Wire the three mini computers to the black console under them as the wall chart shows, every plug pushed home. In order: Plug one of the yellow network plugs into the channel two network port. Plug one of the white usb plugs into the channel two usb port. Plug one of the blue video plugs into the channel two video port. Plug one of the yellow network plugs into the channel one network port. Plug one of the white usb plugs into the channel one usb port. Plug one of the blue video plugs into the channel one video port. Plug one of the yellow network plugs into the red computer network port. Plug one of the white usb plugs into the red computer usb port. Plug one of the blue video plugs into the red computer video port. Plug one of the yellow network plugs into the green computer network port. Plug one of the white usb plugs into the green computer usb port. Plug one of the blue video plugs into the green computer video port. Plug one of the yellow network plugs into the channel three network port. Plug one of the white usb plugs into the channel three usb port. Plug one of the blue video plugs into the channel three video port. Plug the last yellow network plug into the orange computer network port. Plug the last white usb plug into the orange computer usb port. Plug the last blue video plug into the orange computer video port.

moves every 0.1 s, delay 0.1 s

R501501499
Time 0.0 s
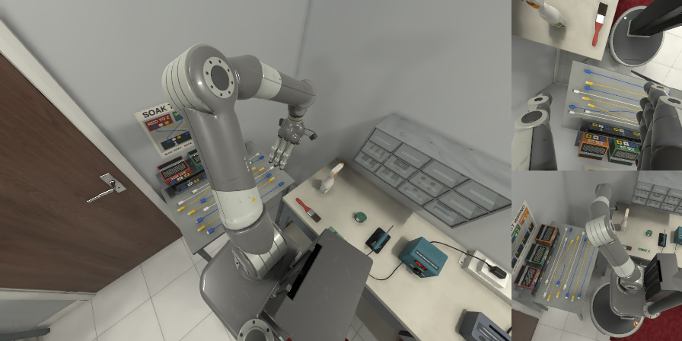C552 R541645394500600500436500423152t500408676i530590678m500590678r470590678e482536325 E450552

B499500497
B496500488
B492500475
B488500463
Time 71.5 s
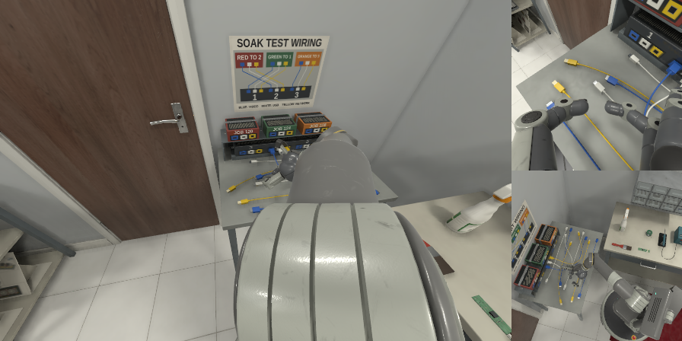C542 R518615370446576536554499584025t500475658i530623659m500523660r470625657e518532257 E517541

R493500456498481500500e498501500
R493502457498481500500e486506504
R493504457498482500500e482508506
R494504458498482500500e482508507
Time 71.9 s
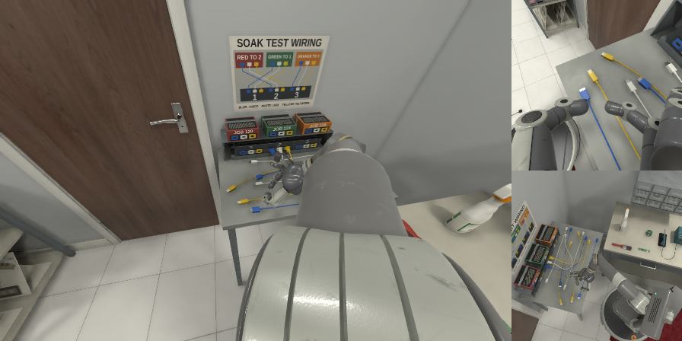C542 R515615352439577519530500595025t500475658i530623659m500523660r470625657e519531251 E517541

R494505457498481500500e482508508
R494509459498481500500e485507508
R494511461497482500500e488506508
R495514465497484500500e487507511
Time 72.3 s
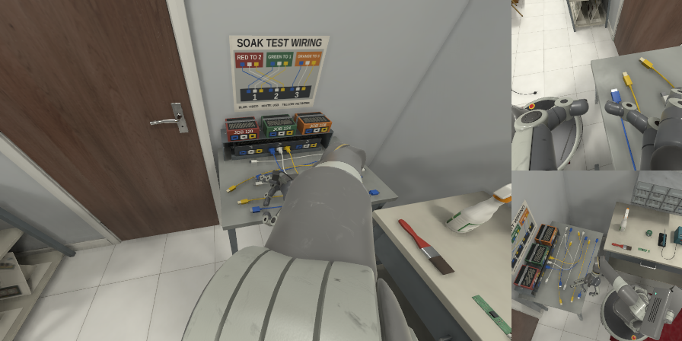C542 R511618334436577501502501600025t500475658i530623659m500523660r470625657e512533248 E517541

R496516471498486500500e485508514
R498518480499489500500e483510519
R500519487499492500500e482511522
R501516493499496499500e486510521
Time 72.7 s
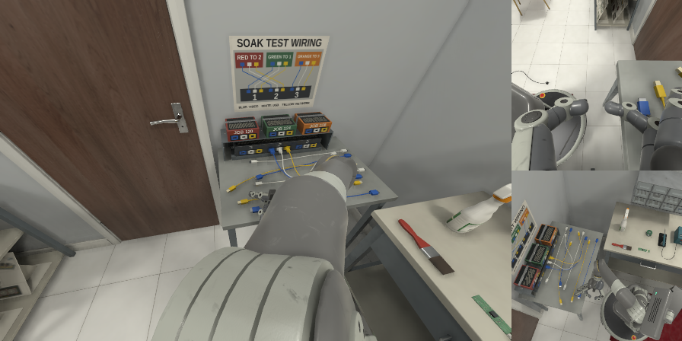C542 R509626323437576487483503599025t500475658i530623659m500523660r470625657e508536250 E517541

R501512496e489508517
R501507497e490508514
R501504498
R501501497
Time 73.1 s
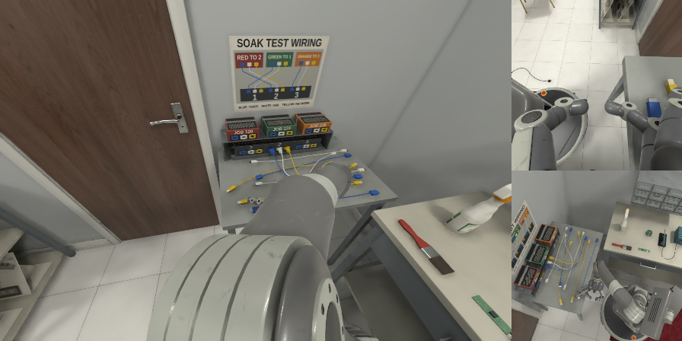C542 R509631322437576485481504598025t500475658i530623659m500523660r470625657e506537253 E517541

R502499495
R503499491
R503499489500499500500
R502499490e489507504
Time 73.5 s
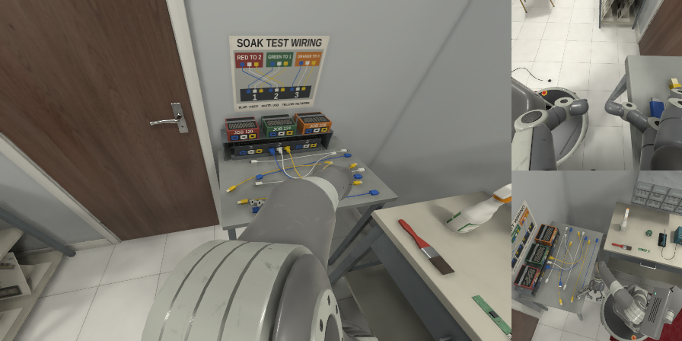C542 R509631320438577485481504598025t500475658i530623659m500523660r470625657e506537252 E517541

R502499492e485509506
hold
hold
hold
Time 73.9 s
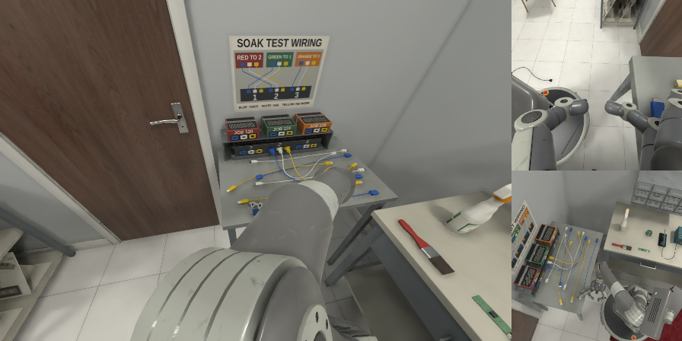C542 R510631318438577485480504598025t500475658i530623659m500523660r470625657e504538251 E517541

hold
hold
Re483512511
Re475517514
Re474519515
